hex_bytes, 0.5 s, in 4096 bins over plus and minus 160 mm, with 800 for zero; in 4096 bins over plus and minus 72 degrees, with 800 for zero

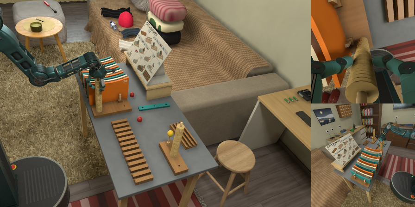R -223 1027 1265, 0 100 1, -37 0 -93, 40, tips 0 -29 152, 24 14 152, -24 14 152. Base. Camera 2014, 8 66 75, 99 -11 0

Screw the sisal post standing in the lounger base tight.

7FF7FB7FC80580525AC518008538077BF7DB8088407D8806800800800
